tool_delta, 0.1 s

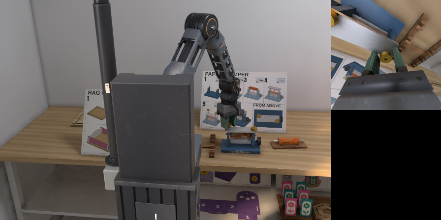R 254 687 1504, 0 100 0, -87 0 -50, 35. Base. Camera 799, -2 37 93, 100 4 0

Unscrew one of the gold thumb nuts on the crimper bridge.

R500500500499500558500 B500500500
